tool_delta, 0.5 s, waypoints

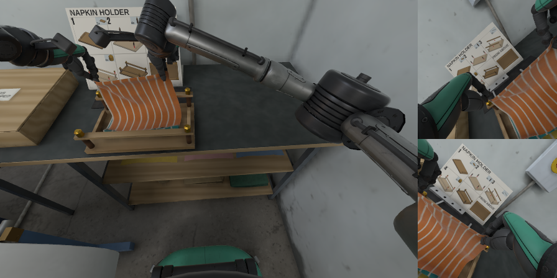R -132 275 454, -5 98 18, -20 -19 96, 0, tips 16 39 126, 22 51 126, 8 49 127, -10 43 56, -22 42 51. L -332 284 434, 2 98 19, -4 19 -98, 0, tips 9 -56 119, 21 -47 124, 6 -68 123, -10 -43 56, -22 -42 51. Base. Head -4 44. Camera 470, 1 79 61, 100 -1 0

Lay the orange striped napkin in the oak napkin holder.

R492519539501500501500t501528489i498485494m496487493r500500500l501500500 L495479538498500501500t508491495i499509496m499501500r500500500l501501500 B500500500
